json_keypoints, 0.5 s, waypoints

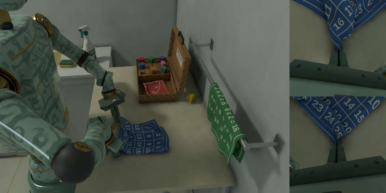R 341 -122 24, 17 26 -95, 82 -58 -1, 2. L 346 86 21, 17 -26 -95, -82 -57 1, 3. Base. Camera 437 -788 805, 4 80 -60, 100 -8 -4
{"right": {"points": [320.3, -152.4, 138.2, 331.5, -115.1, 24.2, 349.8, -128.1, 23.9]}, "left": {"points": [325.3, 117.1, 135.3, 336.2, 79.2, 21.4, 355.0, 92.1, 21.1]}, "base": [0.0, 0.0, 0.000]}

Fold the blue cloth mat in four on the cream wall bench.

{"right": {"points": [326.4, -142.9, 138.4, 322.0, -115.6, 20.2, 352.5, -137.5, 19.9]}, "left": {"points": [331.6, 107.7, 136.5, 330.8, 82.3, 18.3, 355.3, 98.9, 18.3]}}
